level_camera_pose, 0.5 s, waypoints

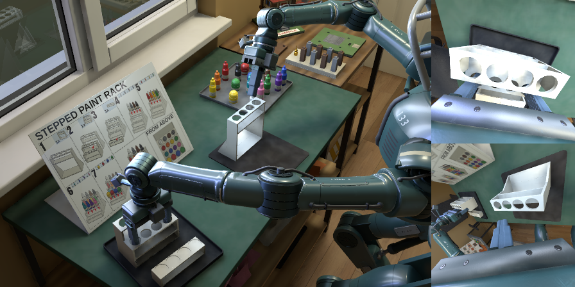R 102 791 1120, -23 80 -55, 61 56 56, 0. L -160 936 738, 0 100 -1, 72 0 69, 86. Base. Camera 1766, 0 66 75, 100 0 0
R525698530477580445561556556000 L460734435500600499572500569086 B500500500

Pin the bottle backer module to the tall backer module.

L460734435500600499572500569046
